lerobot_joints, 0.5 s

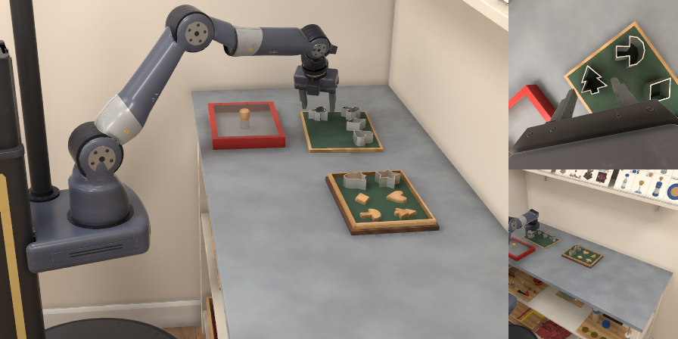R joints -3 47 50 19 68 -53, 693 97 53, 25 31 -91, 78 -63 0, 67. Torso joints 360. Base. Camera -252 -1839 856, 33 84 -42, 93 -36 1
{"j1.pos": -2.6, "j2.pos": 46.8, "j3.pos": 49.8, "j4.pos": 19.1, "j5.pos": 68.1, "j6.pos": -53.3, "grip.pos": 61, "t1.pos": 359.6, "forward.pos": 0.0, "left.pos": 0.0, "turn_left.pos": 0.0}

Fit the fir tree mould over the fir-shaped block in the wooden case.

{"j1.pos": -2.5, "j2.pos": 47.4, "j3.pos": 52.2, "j4.pos": 19.9, "j5.pos": 65.1, "j6.pos": -54.7, "grip.pos": 61, "t1.pos": 359.7, "forward.pos": 0.1, "left.pos": 0.1, "turn_left.pos": 0.0}
